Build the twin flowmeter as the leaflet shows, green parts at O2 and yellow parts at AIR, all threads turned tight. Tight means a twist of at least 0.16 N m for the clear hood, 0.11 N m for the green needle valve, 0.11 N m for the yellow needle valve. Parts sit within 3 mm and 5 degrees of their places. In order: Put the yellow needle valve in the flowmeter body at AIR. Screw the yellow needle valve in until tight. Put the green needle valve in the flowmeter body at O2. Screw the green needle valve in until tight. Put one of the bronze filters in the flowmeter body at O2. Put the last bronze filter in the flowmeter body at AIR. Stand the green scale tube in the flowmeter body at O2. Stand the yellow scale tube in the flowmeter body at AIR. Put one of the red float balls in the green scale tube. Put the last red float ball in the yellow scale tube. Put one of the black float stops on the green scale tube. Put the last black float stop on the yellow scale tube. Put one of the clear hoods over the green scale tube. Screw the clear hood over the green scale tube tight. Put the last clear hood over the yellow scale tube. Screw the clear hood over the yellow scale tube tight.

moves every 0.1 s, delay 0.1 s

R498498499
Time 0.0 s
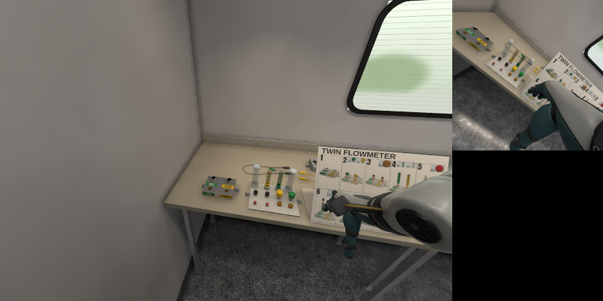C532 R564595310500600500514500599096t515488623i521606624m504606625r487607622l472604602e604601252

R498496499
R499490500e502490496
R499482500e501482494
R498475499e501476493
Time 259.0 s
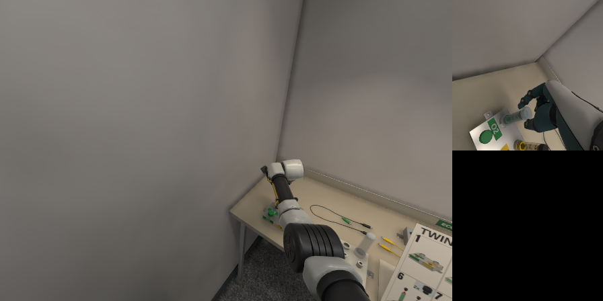C529 R563641404502600499521500598005t501530625i529554625m506545569r490542562l478541556e542590302

Rt515512498
Rt514514497i493488494
Rt515516495
Ri494487493
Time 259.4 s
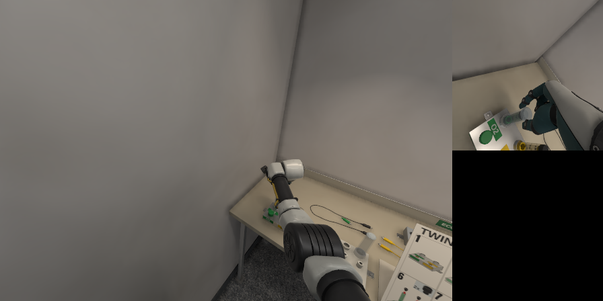C529 R563641404502600499521500598011t505526626i525558626m506545569r490542562l478541556e542590302

Rt513518494i495485493
Rt512519495
Ri498484494
Rt502500500i498502500
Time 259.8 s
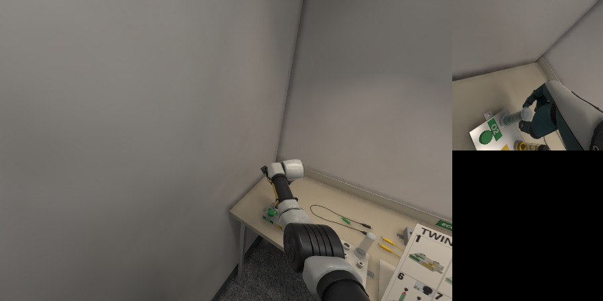C529 R563642404502600499521500598015t514524625i517561626m506545569r490542562l478541556e542590302

Rt500497499i499505500
Rt499496499i500505500
Rt495498500i505503500
Rt488502500i511499500
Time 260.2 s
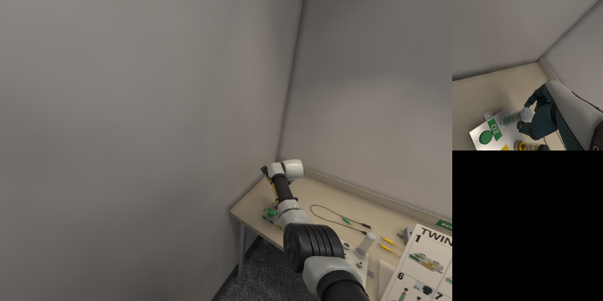C529 R563641404502600499521500598020t515520624i516566626m506545569r490542562l478541556e542590302

Rt484506500i514494500
Rt487508500i512493500
Rt496510500i504491499
Rt507514499i496487497
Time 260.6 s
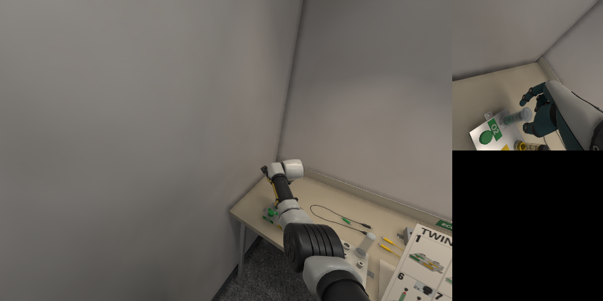C529 R563641404502600499521500598012t498526625i532560626m506545569r490542562l478541556e542590302

Rt513517498i490483494
Rt516512499i492487495
Ri493488495
Rt515512498i493488495
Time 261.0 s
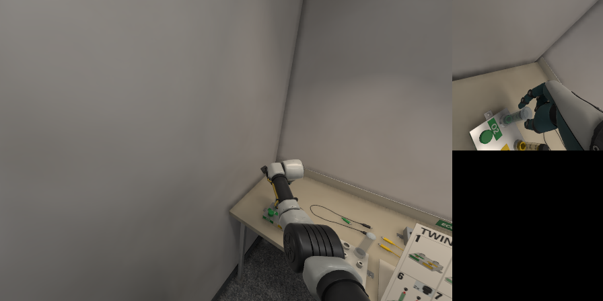C529 R563641404502600499521500598006t502529625i528555625m506545569r490542562l478541556e542590302

Rt514513497
Rt514515496i492488494
Rt514516496
Rt514518495i494486493
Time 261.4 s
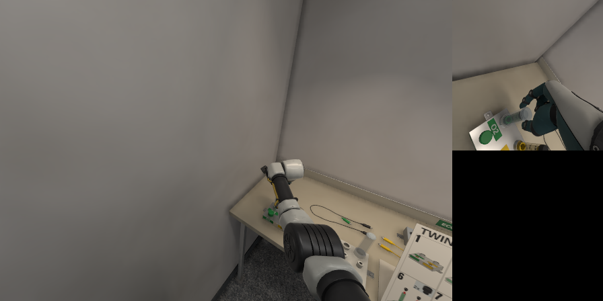C529 R563641404502600499521500598012t507525625i523558626m506545569r490542562l478541556e542590302

Ri496485494
Rt511520494
Rt503501499i497501500
Rt501498499i499504500
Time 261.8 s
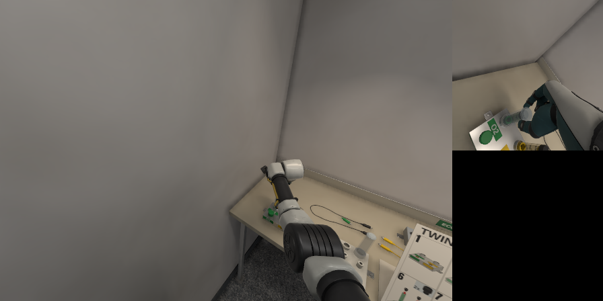C529 R563642404502600499521500598015t515524625i516562626m506545569r490542562l478541556e542590302

Rt500496500i500505500
Rt497498500i503504500
Rt491500500i509501500
Rt485505500i514496500
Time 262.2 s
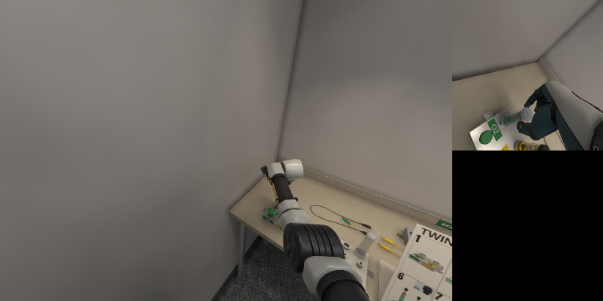C529 R563641404502600499521500598021t514520625i517567626m506545569r490542562l478541556e542590302

Rt485508500i514493500
Rt492509500i507492499
Rt503512500i498488498
Rt511516498i491484495
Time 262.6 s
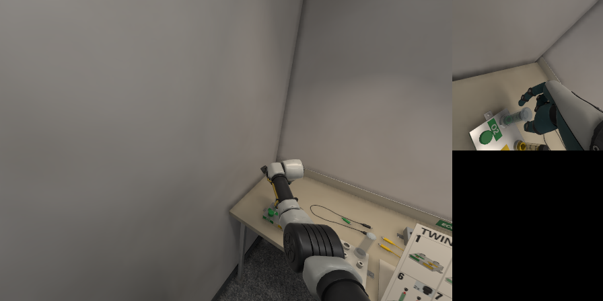C529 R563641404502600499521500598009t498528625i532559625m506545569r490542562l478541556e542590302

Rt514517497i491484494
Rt515511499i493488496
Rt515511499i493488495
Rt515512498
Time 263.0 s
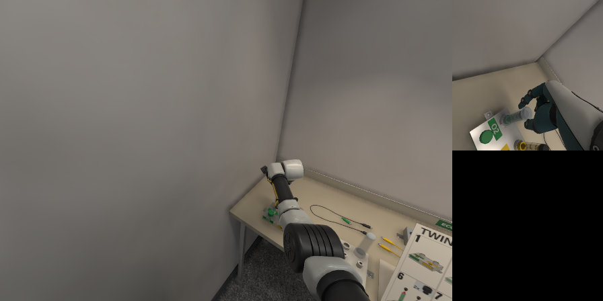C529 R563641404502600499521500598007t502529625i528555626m506545569r490542562l478541556e542590302

Rt515514497i493488494
Rt514516495i493487493
Rt514517495
Rt513519495i495485494
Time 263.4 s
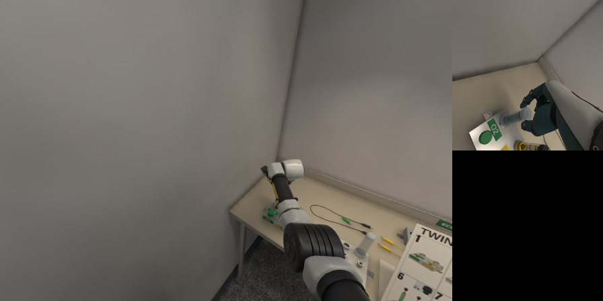C529 R563642404502600499521500598013t508525625i522559626m506545569r490542562l478541556e542590302

hold
Ri498484494
Rt504499500i497503500
Rt504496500i498506500
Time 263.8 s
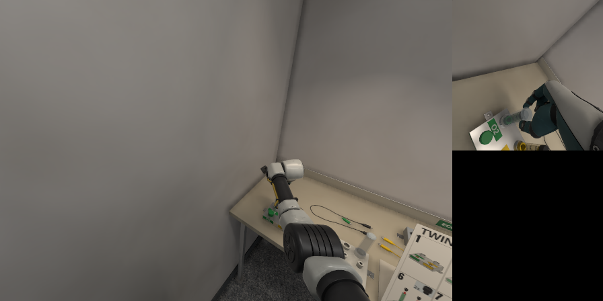C529 R562642404502600500521500598014t512524625i517561626m506545569r490542562l478541556e542590302

R500498498t502496500i501505500
Rt495498500i506502500
Rt488503500i512498500
Rt484507500i514494500
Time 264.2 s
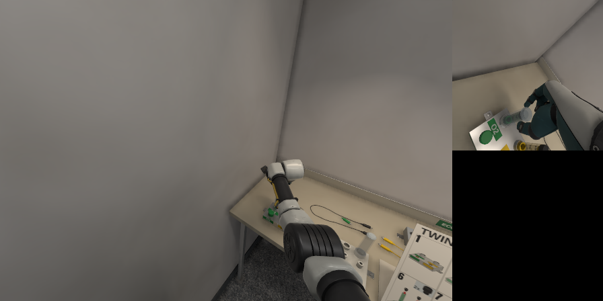C529 R563642404502600499521500598020t511520625i520566626m506545569r490542562l478541556e542590302

Rt489509499i510492499
Rt498511499i502490498
Rt508514499i494486497
Rt513517498i490484495
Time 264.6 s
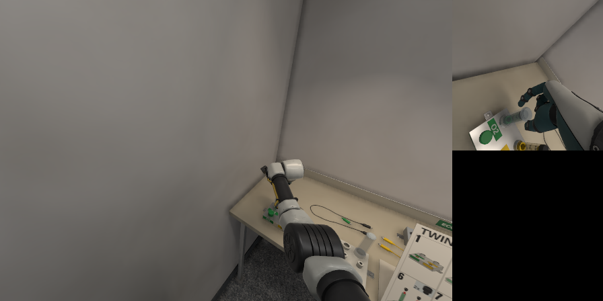C529 R563642404502600499521500598006t499529625i531556625m506545569r490542562l478541556e542590302

Rt516511499i493488496
Ri493488495
Rt516512498i494488494
Rt516513498i493488494
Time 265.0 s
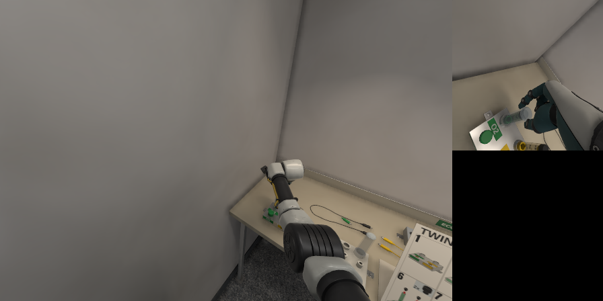C529 R563641404502600499521500598006t501529625i528555626m506545569r490542562l478541556e542590302

Rt517514497i493488494
Rt518515496i493488494
Rt519516496i494487494
Ri495487494
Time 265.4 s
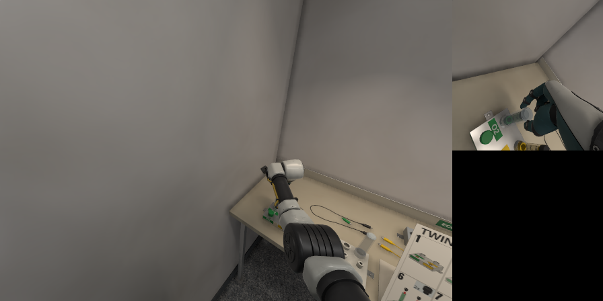C529 R562642404501600499520500598009t501527624i522558625m506545569r490542562l478541556e542590302

Rt519518496
Rt510499500i495505500
Rt510496500i497507500
Rt507496500i498508501
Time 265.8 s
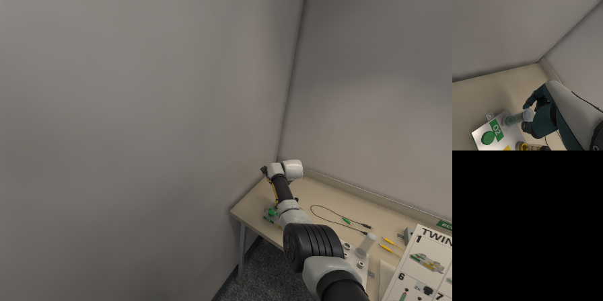C529 R562642404501600499520500598014t512524625i517561625m506545569r490542562l478541556e542590302

Rt497497500i503504500
Rt489501500i510500500
Rt485505500i514495500
Rt486508500i513493500
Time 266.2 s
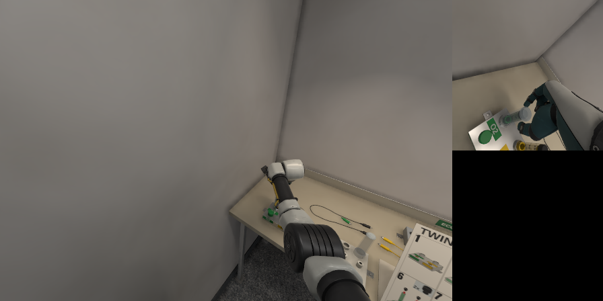C529 R563642404502600499521500598020t508521625i522566625m506545569r490542562l478541556e541590302

Rt495509500i506491500
Rt505513500i497488498
Rt512516498i491484495
Rt516512499i492487495
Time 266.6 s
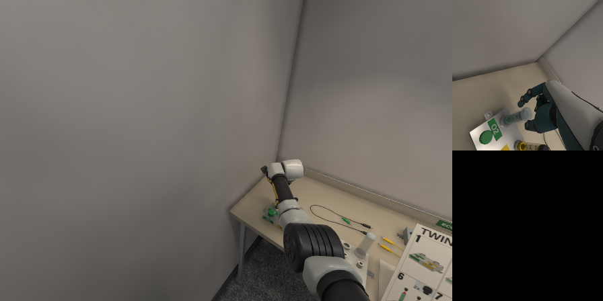C529 R563642404502600499521500598006t500529625i530555625m506545569r490542562l478541556e542590302

hold
Ri493488495
Rt515513498i492488494
Rt516513497
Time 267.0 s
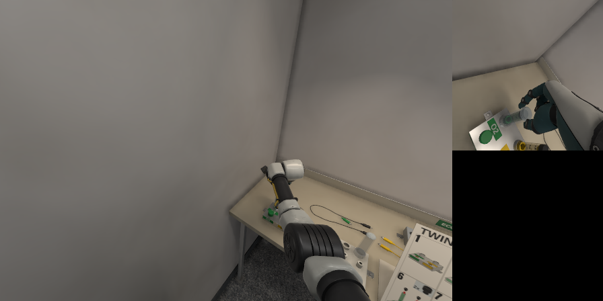C529 R563642404502600499521500598007t502529625i527556626m506545569r490542562l478541556e542590302

Rt517514496i493487493
Rt518515496i494487494
hold
Rt519517496i496486495
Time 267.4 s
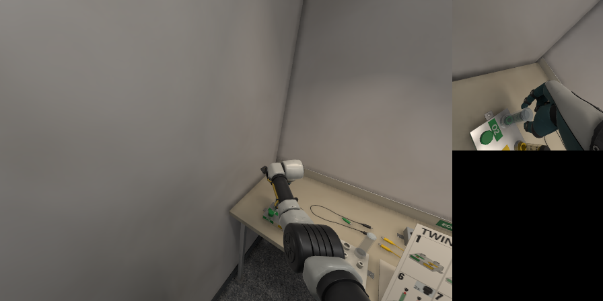C529 R562642404501600500520500598010t501526624i521558625m506545569r490542562l478541556e542590302

Rt515517496i498487495
Rt515511498i498493497
Rt514500501i498503500
Rt514494501i497508500
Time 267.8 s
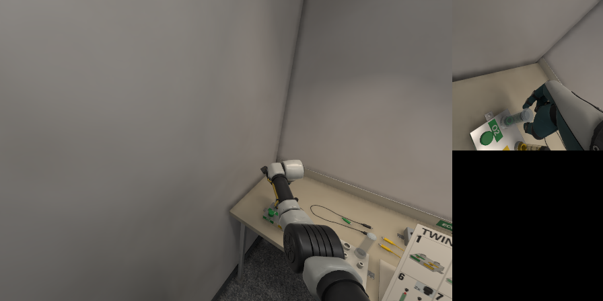C529 R562642404501600500520500598014t503524623i518561625m506545569r490542562l478541556e542590301

hold
hold
hold
hold
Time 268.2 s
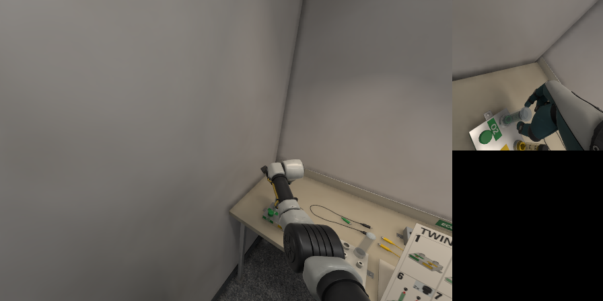C529 R563641404502600499521500598021t515520624i515567625m506545569r490542562l478541556e542590302

hold
Rt500503500i500503500m500500502r500500502l500499501
Ri500504500l501498503
Rt500502500i500504500m500500502
Rt500495500i500508500m500500502r500500502
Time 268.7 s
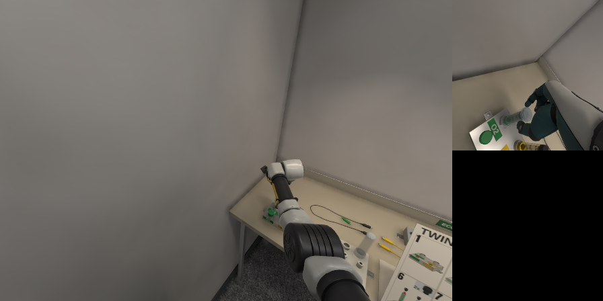C529 R563642404502600499521500598021t515522624i515570625m506545571r490542564l479539558e542590302

Rl500500501
Rm500499501r500499501
Rm500499502r500499501
hold
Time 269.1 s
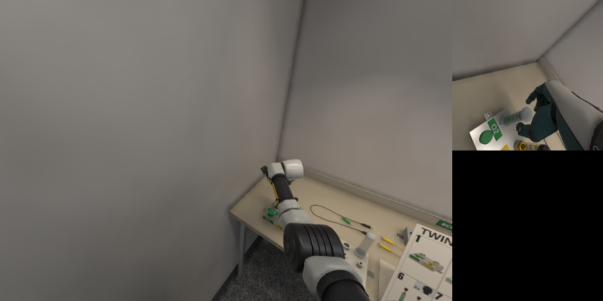C529 R563642404502600499521500598029t515517624i515577625m506544574r490541566l479539560e542590302

Rm500499501
R499495498
R499490498
R503484495500503500500
R510479489500508500500
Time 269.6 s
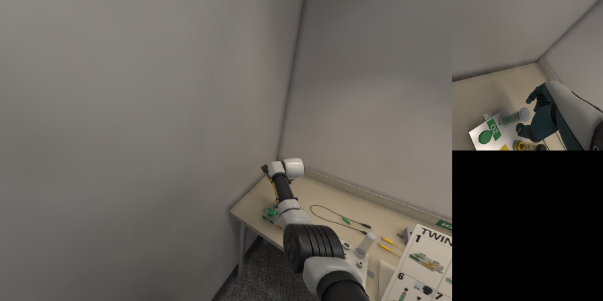C529 R563638403502600499522500597029t515517624i515577625m506543574r490540566l479539560e542591301

R518479483500513500500
R525483477500516500500
R528489475500518500500
R529493475500519500500
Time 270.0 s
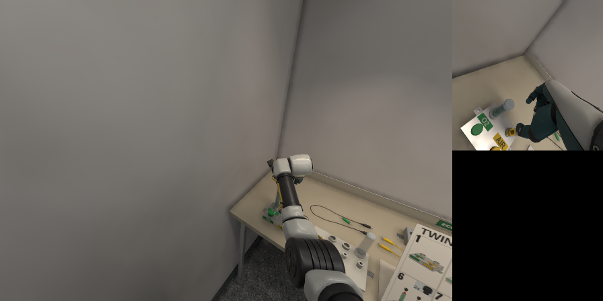C529 R573632395501600500543500590029t515517624i515577625m506543574r490540566l479539560e543600297

R526495477500519500500
R525496478500519499500
R524497479499519499500
R524498479499519500500
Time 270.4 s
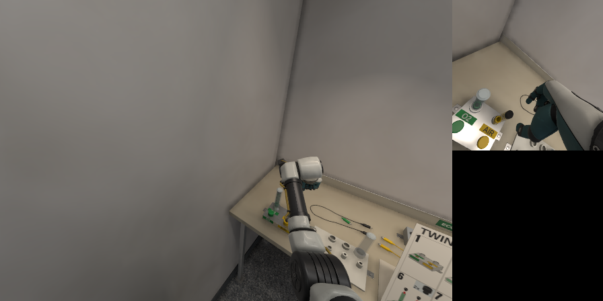C529 R585631386501600499567500574029t515517624i515577625m506543574r490540566l479539560e546605294

R523498480500518500500
R523499480500518500500
R522499480500519500500
R522499481500519500500
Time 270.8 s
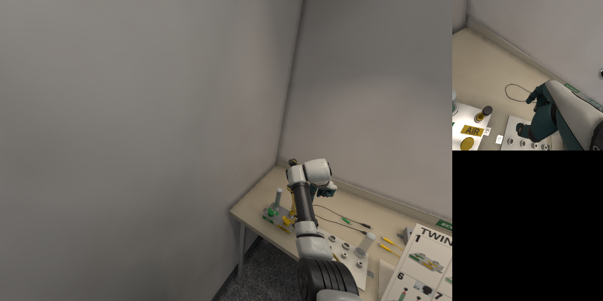C529 R595631377501600499585500553029t515517624i515577625m506543574r490540566l479539560e550608292

R522500481500519500500
R522500480500518500500
R522500480500518499500
R523500480500519500500
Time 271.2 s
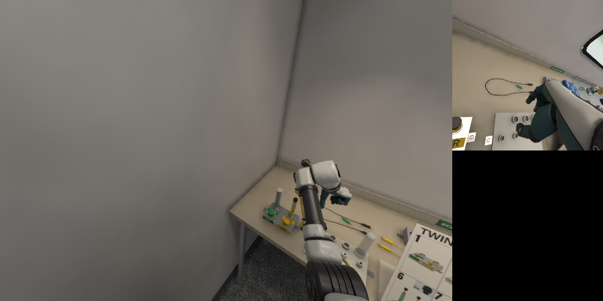C529 R604632369500600500596500529029t515517624i515577625m506543574r490540566l479539560e554608290

R523501479500519500500
R523501479500518500500
R524502478499518500500
R525502478500519500500
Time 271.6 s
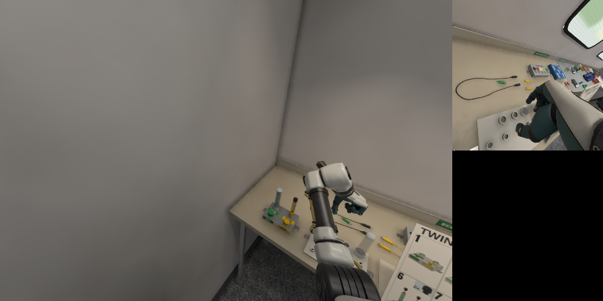C529 R615633361500600500600500502029t515517624i515577625m506543574r490540566l479539560e560608289

R527502477500519500500
R528504476500519500500
R528505476500517500500
R526506477500515500500
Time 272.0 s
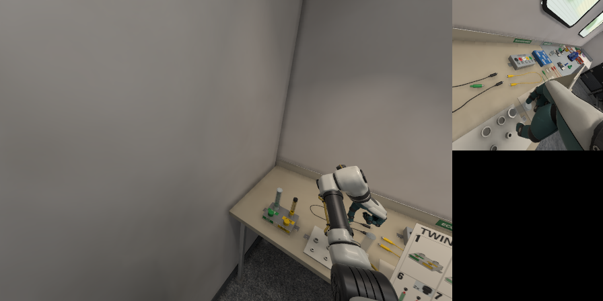C529 R627636351499600500597500475029t515517624i515577625m506543574r490540566l479539560e567607287

R520506482500511499500
R511506488500507499500
R504504494
R501500497499501500500
